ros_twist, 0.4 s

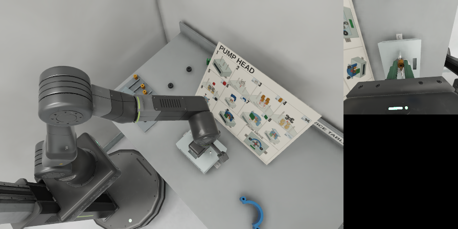R 488 -334 101, 0 0 -100, -100 0 0, 17. Camera 347 -483 941, 16 37 -91, 72 -68 -15

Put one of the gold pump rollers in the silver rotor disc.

twist: {linear: {x: -0.001, y: 0.000, z: -0.022}, angular: {x: 0.00, y: 0.00, z: 0.00}}
gripper: {position: 0.000}
